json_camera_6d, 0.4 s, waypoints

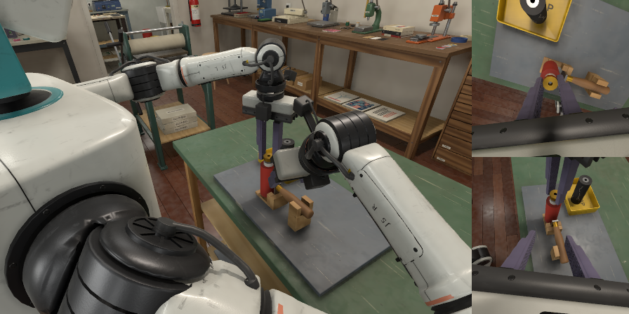R 115 49 610, -11 29 95, 98 -15 16, 60. L 88 -3 734, 5 84 54, 84 26 -47, 28. Base. Camera 550, -4 -84 -54
{"right": {"position": [0.115, 0.049, 0.610], "rotation": [-0.186, -0.945, 0.268, 0.977, -0.148, 0.155], "gripper": 0.060}, "left": {"position": [0.088, -0.003, 0.734], "rotation": [0.538, -0.476, 0.696, 0.842, 0.259, -0.473], "gripper": 0.028}, "base": [0.000, 0.000, 0.000]}

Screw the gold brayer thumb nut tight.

{"right": {"position": [0.115, 0.049, 0.610], "rotation": [-0.186, -0.945, 0.268, 0.977, -0.148, 0.155], "gripper": 0.060}, "left": {"position": [0.088, -0.003, 0.734], "rotation": [0.997, -0.069, 0.029, 0.061, 0.536, -0.842], "gripper": 0.000}, "base": [0.000, 0.000, 0.000]}
